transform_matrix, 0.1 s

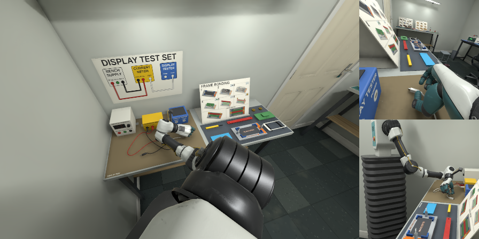R 294 -556 25, -2 -53 -85, -92 -32 23, 8, tips 17 31 106, 18 64 108, 6 44 74, -10 40 66, -21 39 60. Base. Head -55 46. Camera 36 -71 706, 40 -57 -72, -82 -57 0
matrix: 0.393 -0.919 -0.021 0.294 -0.782 -0.322 -0.534 -0.556 0.484 0.226 -0.845 0.025; gripper: 0.008; thumb: 0.017 0.031 0.106; index: 0.018 0.064 0.108; middle: 0.006 0.044 0.074; ring: -0.010 0.040 0.066; little: -0.021 0.039 0.060
base: 0.000 0.000 0.000
head: -0.962 0.801

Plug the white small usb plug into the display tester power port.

matrix: 0.399 -0.916 -0.034 0.293 -0.801 -0.330 -0.499 -0.554 0.446 0.226 -0.866 0.027; thumb: 0.017 0.030 0.106; index: 0.017 0.064 0.108; ring: -0.010 0.041 0.066
